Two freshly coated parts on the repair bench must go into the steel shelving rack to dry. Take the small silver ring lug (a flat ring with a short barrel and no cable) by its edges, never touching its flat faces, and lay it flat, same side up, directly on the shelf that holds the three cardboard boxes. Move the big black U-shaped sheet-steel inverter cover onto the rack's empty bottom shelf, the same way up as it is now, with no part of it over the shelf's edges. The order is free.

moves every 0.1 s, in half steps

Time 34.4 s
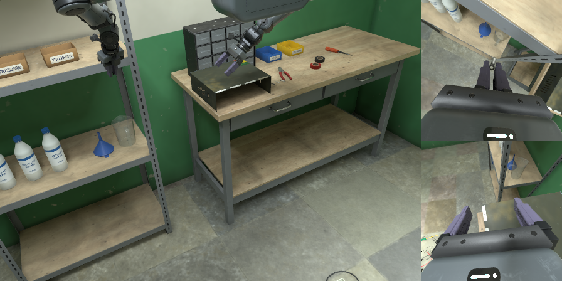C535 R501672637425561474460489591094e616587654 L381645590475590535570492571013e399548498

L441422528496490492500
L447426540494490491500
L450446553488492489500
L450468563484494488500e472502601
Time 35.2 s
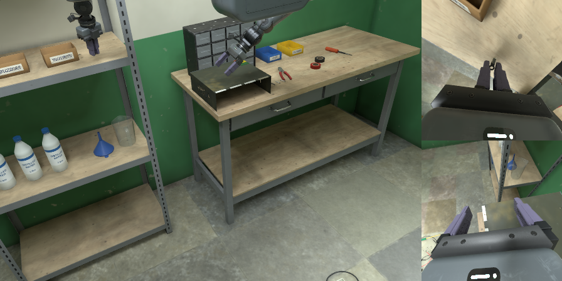C535 R501672638425561474460489591094e617588654 L361632614492599513562495578013e393548535

L482528534480498487500
L489532522482498487500e520502603
L494532508487500490500e518500576
L495522504492500497500e512502547
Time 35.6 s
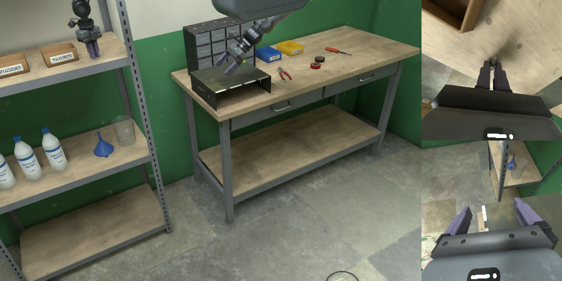C535 R501672638425561474460489591094e616587654 L360638618500600501562499579013e397549557

L497518500496500499500e508502523
L498514499e501502508
Le498500503
hold
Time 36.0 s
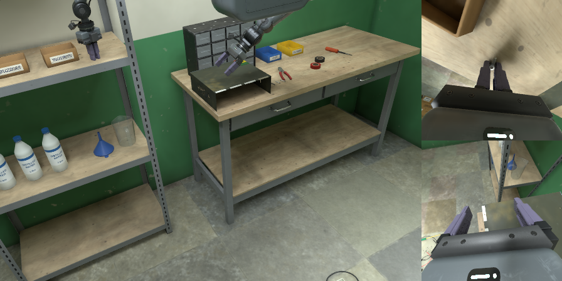C535 R501672638425561474460489591094e616587654 L359640618500600500562500579013e398549560

hold
hold
L501506498500500500519
hold
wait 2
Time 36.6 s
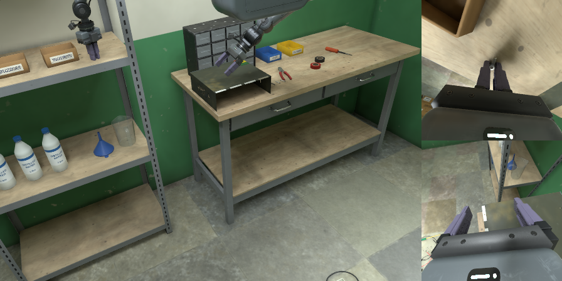C535 R501672638425561474460489591094e616587654 L359640618500600500562500579013e398549560

hold
L498508496
hold
hold
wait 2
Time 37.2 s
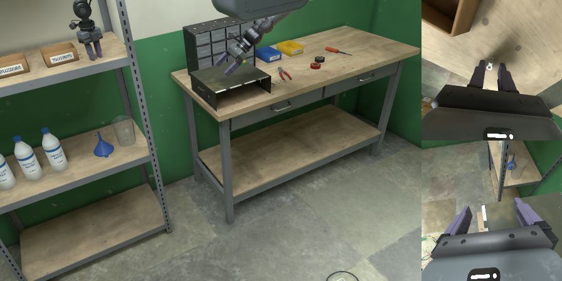C535 R501672638425561474460489591094e616587654 L360640619501600501562499579030e398549561

R507500498495504504500 L497492488506498505500
R515500496488510506500 L499476484514500508505
R525502496483516510500 L509462482521500508500
R529500502479518514500 L517462478526500509512
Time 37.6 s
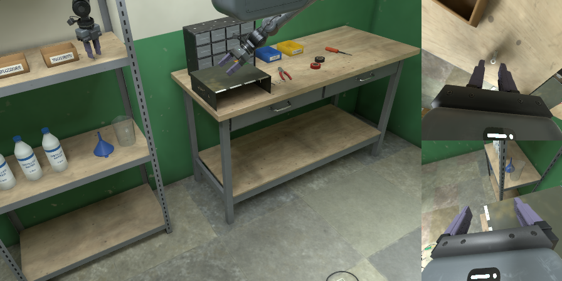C535 R504672637421556475466495594094e620588652 L360635616496599510562495579032e394547546

R534502501475520516500 L527478460527498508500
R536504499475522516500 L536496452525498506514
R537506500476522515500 L541506448525498504500
R534504501475522516500 L543508450523498502510
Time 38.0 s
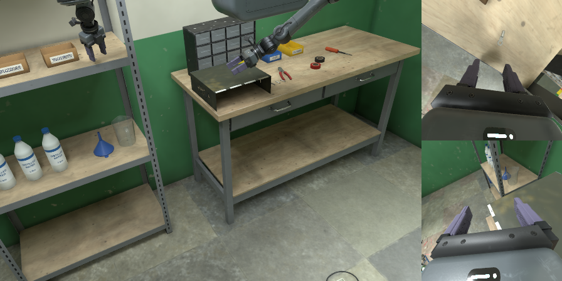C535 R513673637410540480483512598094e629590645 L368633605490595530561482577059e393547519

R534504501474522515500 L544510448523498502500
R536506502474522515500 L544512448523498502507
R536506502475522516500 L548520453522498501500
R535506504476522515500 L552530464521498498500
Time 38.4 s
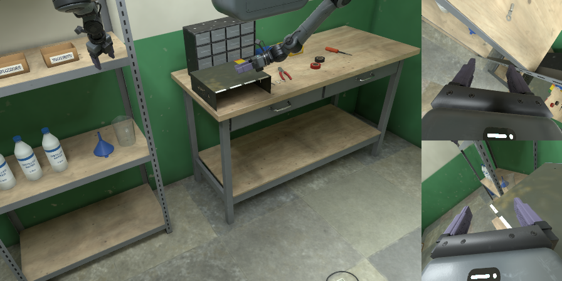C535 R521674638404525489497530595094e634594637 L379637595488588546560470574070e399546497

R535506504476522515500 L557548480518496496500
R535508504476522515500 L564564495518496493500
R533508502476522515500 L569574504516496492500
R533508502479520514500 L571580508514496491500
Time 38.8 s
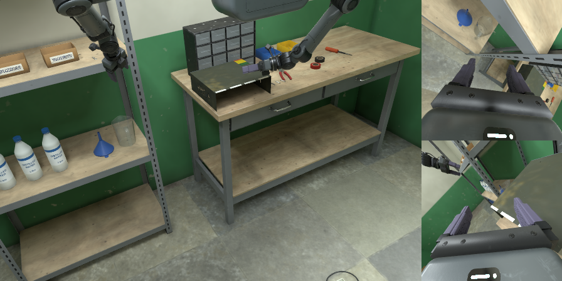C535 R528675638401514501508547588094e638598629 L393651593491583556555458572070e401547493

R535510504479520514500 L572582511514496491500
R535510504476520515500 L570582510514494491500
R536510502476520515500 L571582508516494489500
R535510504478522513500 L573578510517494490500
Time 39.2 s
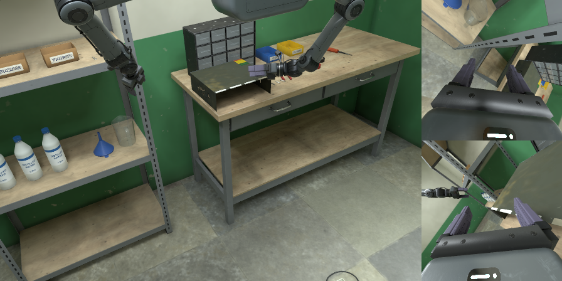C535 R536678639401504515514562577094e639603620 L409669595495577564549446569070e398555503

R532512504478520513500 L579566512519494492500e493562560
R533512502478520513496 L588556513520494490500
R534512505479520514500 L593538520523492490500
R534512505480518513493 L601528518523488490500e524588535
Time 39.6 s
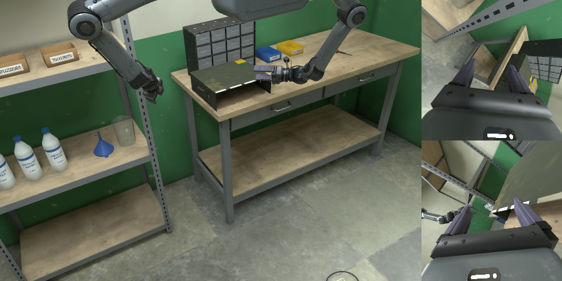C535 R544680640404498529517576563094e639608609 L428680598496566575540432562070e398570516

R532514504480518513500 L604520518524488491500e533594532
R533514502479518512489 L604518518526488489500e542598537
R532514501479518512500 L604518518526488489500
R534514505480520513486 L606518519526488489500
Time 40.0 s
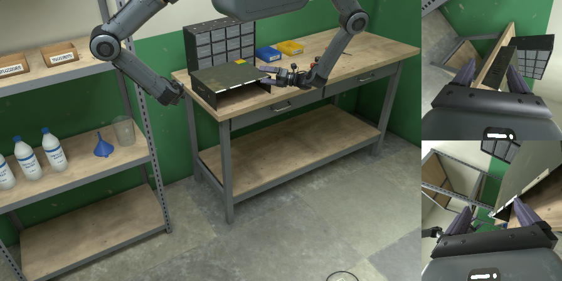C535 R551683641410495542517586548085e638611599 L452685602494552585529419551070e407591523

R535514504480520513500 L604516518526488489500
R533514502480518513497 L604516518526488489500
R534514505480518513500 L607516518526488489500e610594490
R534516505479518512497 L607516518527488490500e626586469
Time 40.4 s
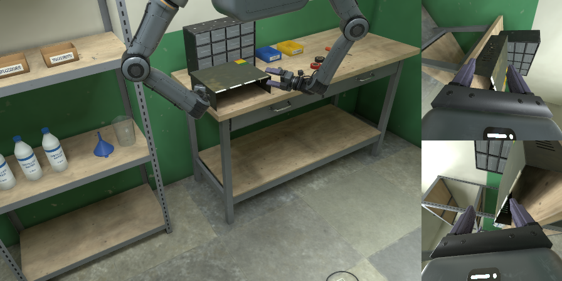C535 R558686641417493555514594532074e635614589 L475688606490535593517408536070e427613525

R534516501479518512500 L602518514526488489500e636574465
R533516502480518513497 L602516517526488489500e647560470
R532516504480518513500 L600516517526488489500e657546478
R529514504482518511500 L591516516523490490500e655530486
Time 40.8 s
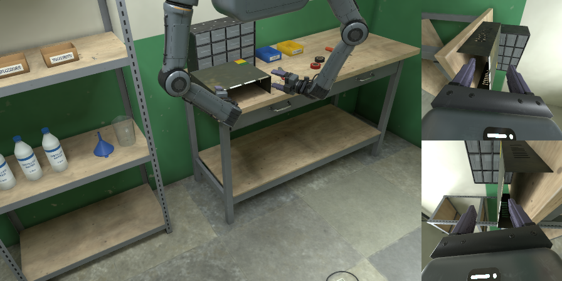C535 R566690642426495567508598516071e633616580 L497692609483517597507402518070e460627518

R518510503488510506500 L556512509512494494500e605510484
Le548498473
L494502501500500500500e520494467
Le518494466
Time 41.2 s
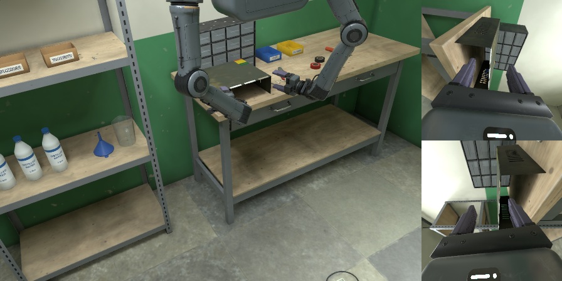C535 R567691642428496569507599512071e632616578 L501693610482514597505401515070e475627513

L503500500e520494467
Le521492468
R499500502500502500500 Le525492474
R497506510495506504500 L512504514507498498500
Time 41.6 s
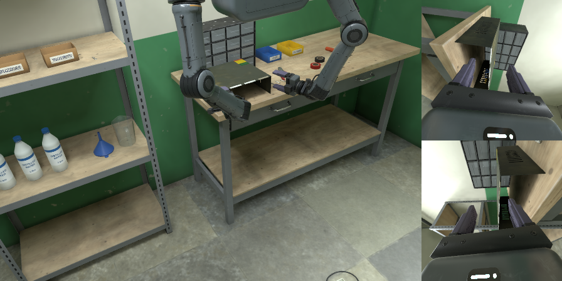C535 R567691642428497570507599512071e632616578 L502693610481514597505401515070e480626506

R494514521490510507500 L526510532514494495500
R488516533490510507500 L521512546516492495500
R477518538491508506500 L505510546512494497500
R472516534491506506500 L492510541510496497500
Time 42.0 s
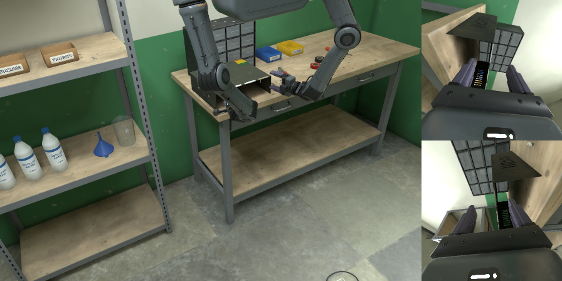C535 R563695649433498574501600504071e626619579 L505695619477504597501400504070e493627518

R476514529492506504500 L489508534508496499500
R484510521 L492506527506498499500
R489506514497502500500 L496504519503498500500e511500518
R492504507497502500500 L496502509e506500505
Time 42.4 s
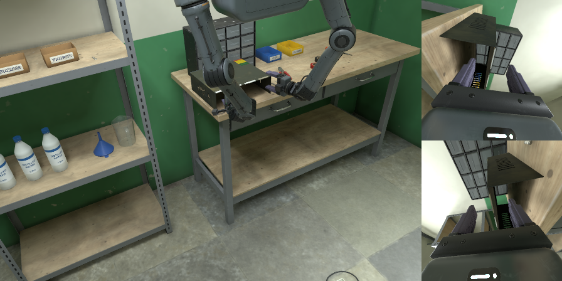C535 R560697654435500576500600500071e623621580 L503696625475500597500400500070e498627527

hold
hold
hold
hold
Re508504503 Le494508488
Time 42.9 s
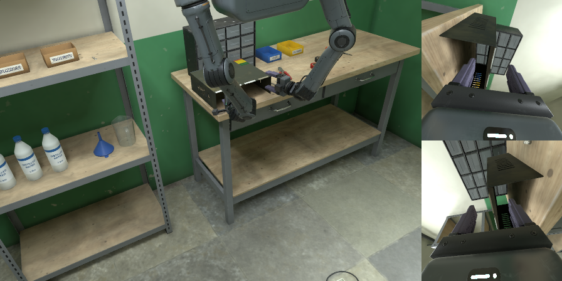C535 R560697654435500576500600500071e622621581 L503696625475500597500400500070e499627527

R502498501e519508504 Le485520476
Re530512503 L500498500e478530469
Re534514501 Le476534465
Re533516502 Le475536466
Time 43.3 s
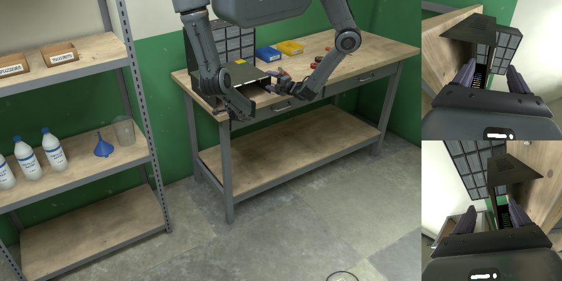C535 R560697654436500576500600500071e628624581 L503696625475500597500400500070e495632521

Re532516504 Le477536470
R500500500e528514503 L500500500e481532476
R500500500e519512502 Le485524484
R500502500e509508502 L500500500
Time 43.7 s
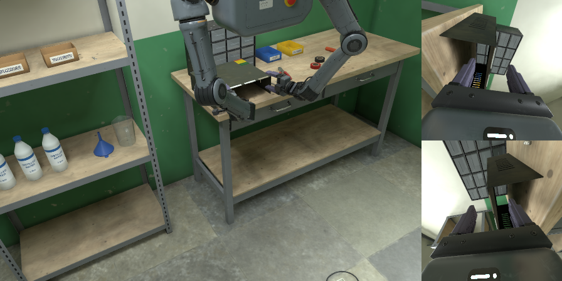C535 R560697654435500576500600500071e634627582 L503697625475500597500400500070e490639516

Re502504501
R500500500
hold
hold
R490500510500500500496 L496502515501500498497
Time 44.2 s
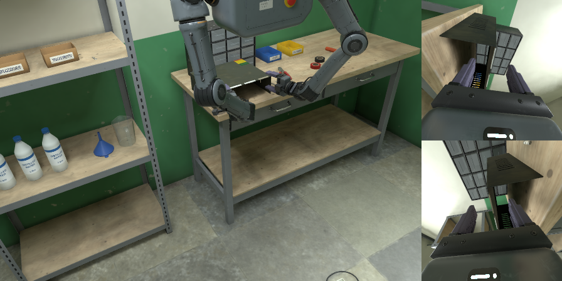C535 R560697654435500576500600500071e635627582 L503697625475500597500400500070e490640515

R479500524500500500491 L492500531501500498493
R468500539 L487498548
R462500544500500500486 L484500555500500500488
R461500546 L484502558
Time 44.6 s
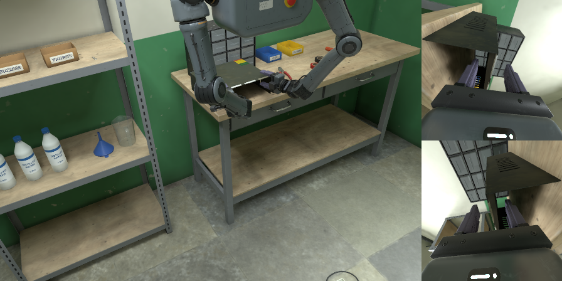C535 R553697662436500576500600500057e631629586 L500697636475499597499400499058e490641522

R462500544 L485500556500500500497
R468500536 L488500546
R477502528500500500500 L491500536
R489500514 L494502518
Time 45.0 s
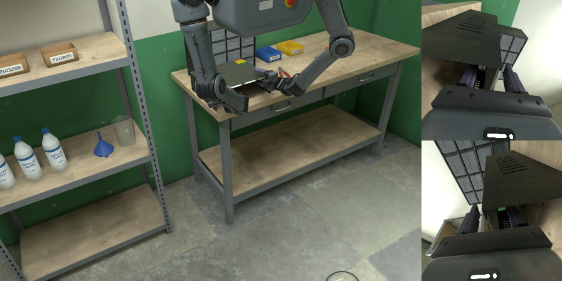C535 R547697670436500576500600500057e626632591 L498697645475499597500400499055e490641530

R495500504500500500497 L498500506
hold
hold
hold
